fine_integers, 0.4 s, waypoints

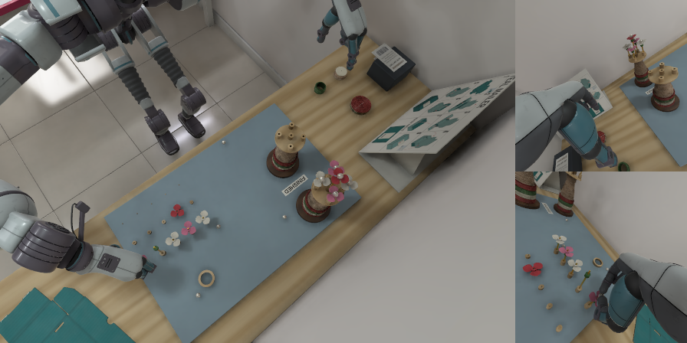R 791 -415 96, 0 0 -100, 86 51 -1, 0, tips 24 43 133, 27 69 136, 9 55 84. L 679 361 293, 0 0 -100, -100 0 0, 68, tips 22 2 154, 21 -118 155, 9 -54 92. Base. Camera 1005 -209 949, -25 24 -94, 62 79 4
79133,-41515,9637,-15587,-27270,88,0,2387,4250,13318,2745,6933,13595,859,5465,8374,67887,36065,29338,22192,-22175,-19,6835,2173,248,15355,2121,-11812,15477,851,-5442,9244,0,0,0

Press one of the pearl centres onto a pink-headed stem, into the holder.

79473,-41419,8637,-15582,-27268,73,0,2411,4568,13203,2814,6542,13386,861,5468,8366,67868,36056,29327,22195,-22176,-20,6827,2182,227,15351,2128,-11847,15476,852,-5443,9255,15,12,-1
